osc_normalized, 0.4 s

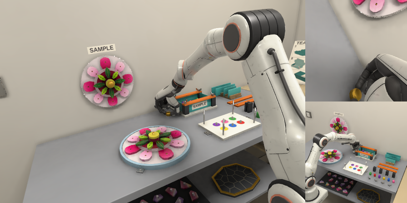R 767 -68 1, 11 -18 -98, 87 50 0, 12, tips 24 42 155, 25 90 157, 9 61 105, -14 57 93, -30 55 84. Base. Camera -64 338 426, 88 -34 -34, -39 -91 -11

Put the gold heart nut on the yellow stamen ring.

[0.000, 0.000, 0.000, 0.000, 0.000, 0.000, 1.00, 0.000, 0.029, -0.012, 0.007, -0.027, -0.016, 0.002, -0.001, -0.029, 0.001, 0.002, -0.023, 0.000, -0.003, -0.018, 0.000, 0.000, 0.000]
